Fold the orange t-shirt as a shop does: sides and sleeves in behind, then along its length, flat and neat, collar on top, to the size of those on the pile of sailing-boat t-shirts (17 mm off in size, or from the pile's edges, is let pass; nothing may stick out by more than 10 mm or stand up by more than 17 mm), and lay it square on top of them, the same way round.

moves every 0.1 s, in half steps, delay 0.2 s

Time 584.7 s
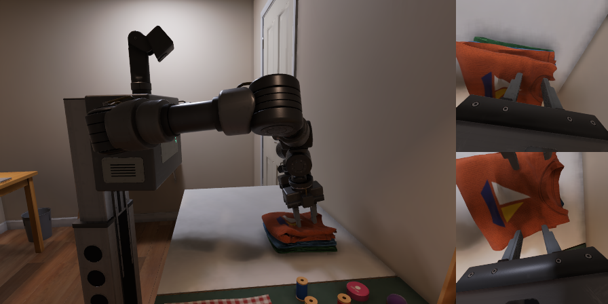C511 R558594436519597516598480506040e521502374 L562594466521597487598480509039e528504528

hold
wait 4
R500494500500500502500 L498494504500502502500
R500486500501502504503 L493488507501502504503
R498474502503502506500 L491478511501502506500e497478508
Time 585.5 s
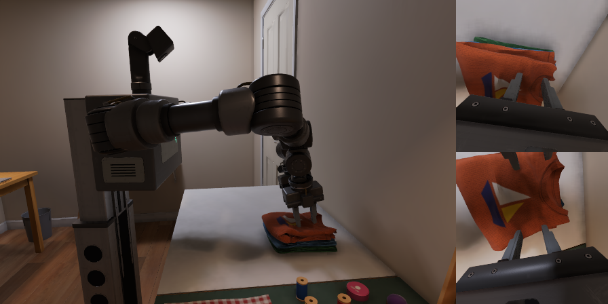C511 R557594436518597516598481506040e521502374 L562594466520597487598481509039e528504528

R496468501505502507500 L486472514501504506504e496474514
R496460503505502509500 L483468520501504508500e496472518
R496458503505502509500 L481472524503504510500
R495458505505502509500 L481476526503504508500
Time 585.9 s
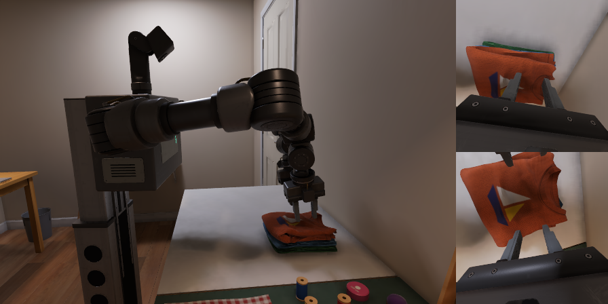C511 R557588436514597519599485504043e520498373 L560589469516598487599485506043e527499531

R495460505505502509500 L480480528503504508500
R495460507505502511500 L480480530503504508500
R493460507505502511500 L478480531503504508500
R493458511505502511500 L478484533503504508500
